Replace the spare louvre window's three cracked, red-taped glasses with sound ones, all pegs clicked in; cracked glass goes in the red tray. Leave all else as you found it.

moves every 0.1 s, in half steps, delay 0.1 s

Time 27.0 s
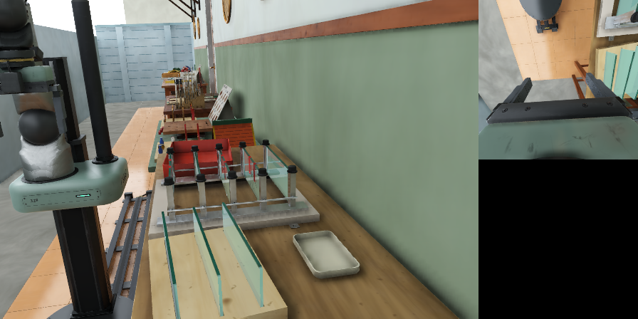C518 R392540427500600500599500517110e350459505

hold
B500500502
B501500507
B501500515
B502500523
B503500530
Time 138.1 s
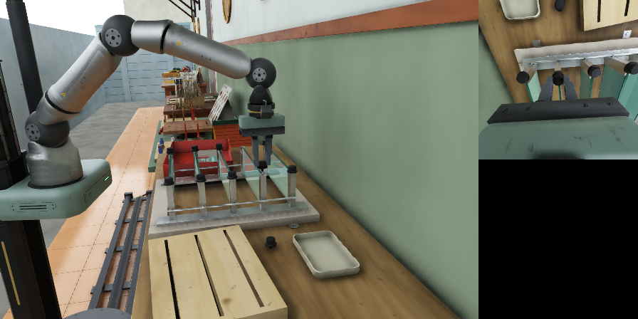C518 R510577475499600500401499484021e425492489

hold
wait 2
R501502498
R501506498
R498516499
R498524499
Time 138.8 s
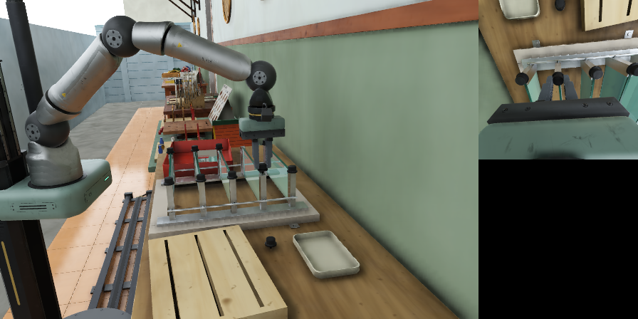C518 R510579475500600500401500484021e425493489

R500528500
R500536500
R498538499
R498538499
R498514499
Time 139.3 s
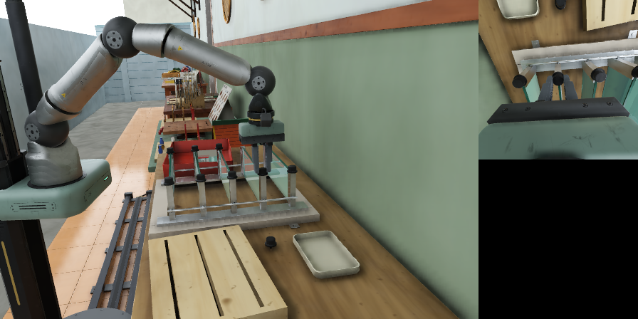C518 R510582475501600500401501484021e426493488

R498498499
R498494499
hold
R498492499500500500500
hold
R500500500
hold
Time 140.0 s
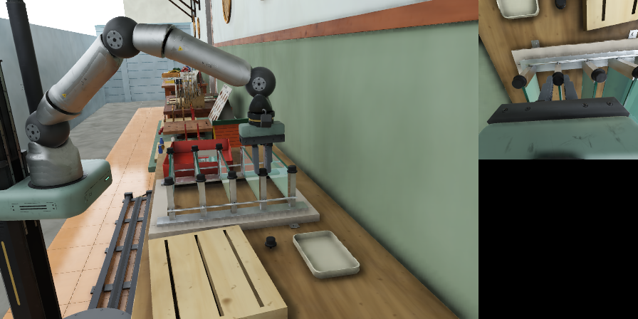C518 R510582475500600500401500484021e426493488

hold
hold
R500500500500500500524
hold
hold
hold
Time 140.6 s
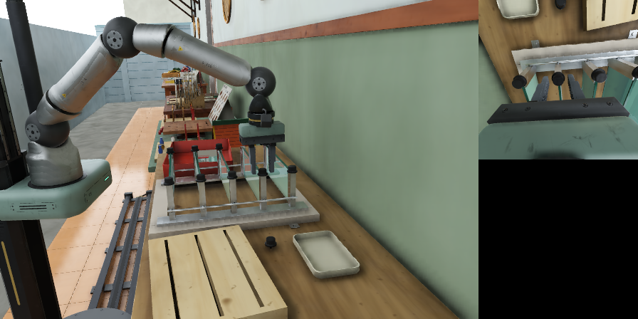C518 R510582475500600500401500484045e426493488

R500498500
R499476494
R500450488
R502450459
R504470422
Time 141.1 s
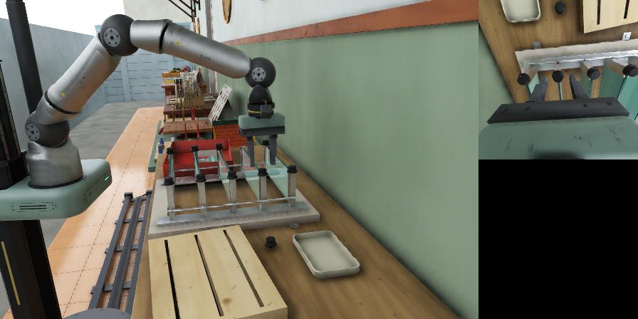C518 R510573471500600500401500483045e424492487

R505488399
R504498396500500500492
R505516402
R505536406
R504560427
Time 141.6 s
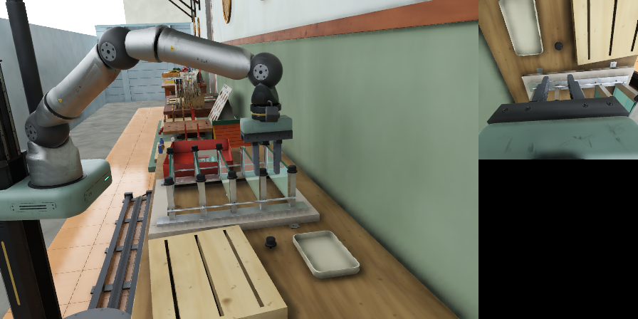C518 R512576444500600500401500484037e428503474

R502582452
R502586478
R501578491
R500556500
R499536502
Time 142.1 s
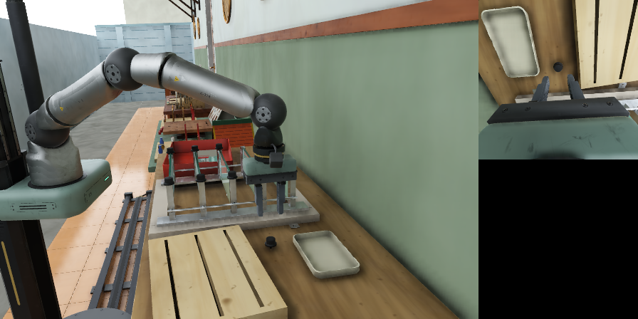C518 R512596437500600500401500484037e431513470

R500518500
R501508498
R500504500
hold
hold
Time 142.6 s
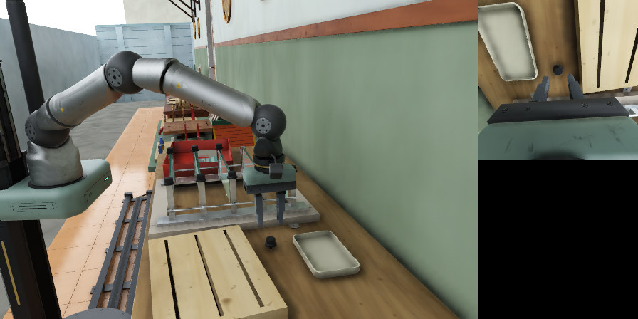C518 R512599437500600500401500484037e431513469

R500516500
R500534500
R500546500
R500546500
R500538500
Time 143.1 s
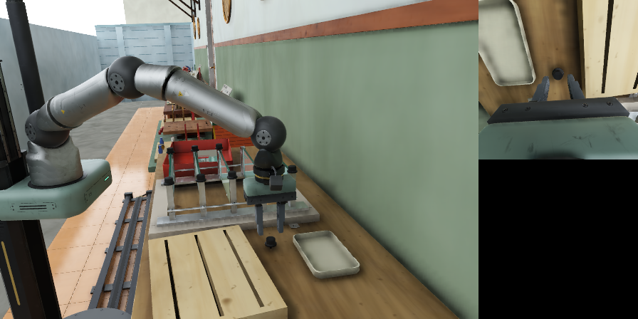C518 R512608437500600500401500484037e433517468

R500526500
R500512500
hold
hold
R500500500500500500464
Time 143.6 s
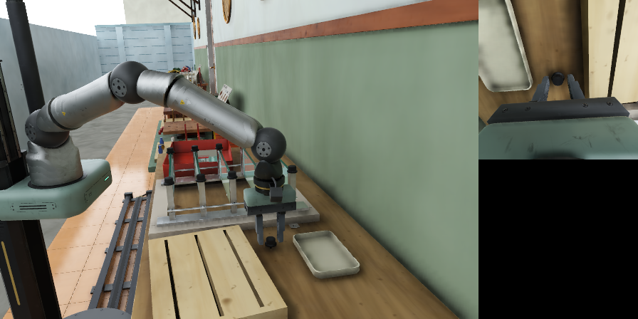C518 R512611437500600500401500484037e434519468

hold
hold
hold
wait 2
R500472500
R500440500
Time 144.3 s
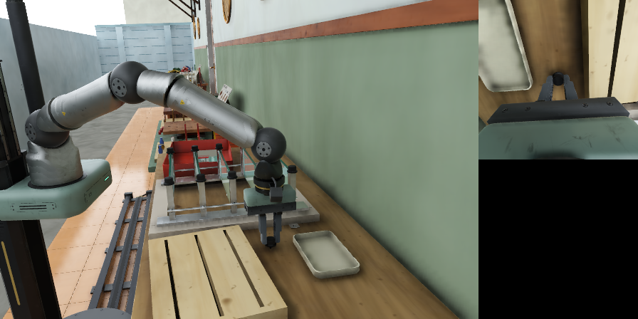C518 R512607437500600500401500484021e433518468

R500412500
R500398500
R500392504
R500394512
R498406534
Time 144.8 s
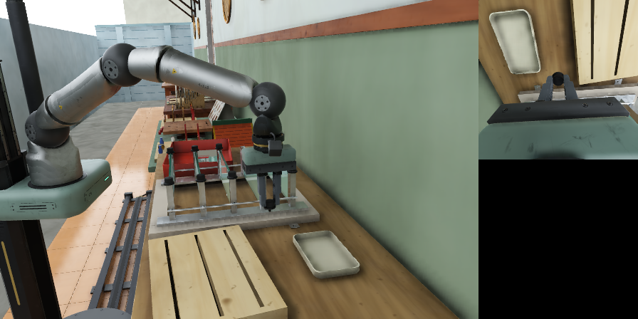C518 R512579439501600500401501484021e429507471

R491420558
R487448584
R486476600
R488494606
R487498607
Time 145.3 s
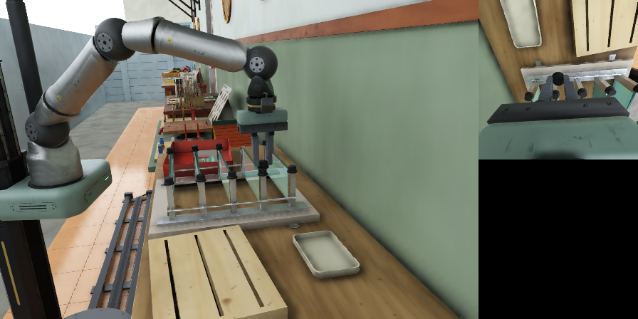C518 R509570464500600500401500484021e423492483

R485500606
R487500607
R487502607
R487502607
R485500606
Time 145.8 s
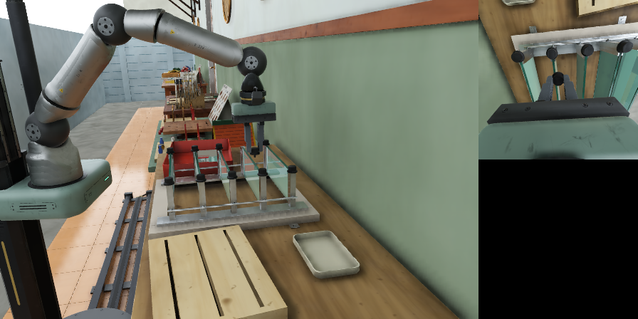C518 R505570491500600500401500484021e419484495

R485500606
R487500607
R487500607
R487500607
R487500607e499498551
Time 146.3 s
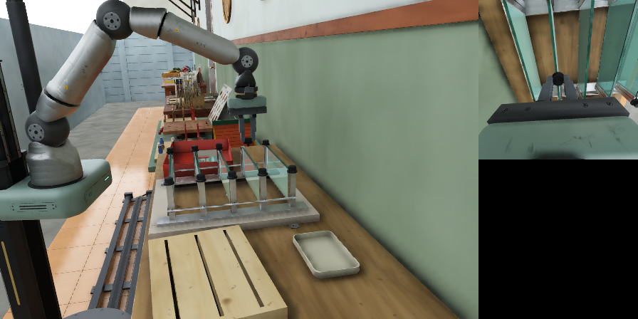C518 R501570521500600500401500484021e417481507

R487502607
R486504605
R488516587
R491528567
R495532537
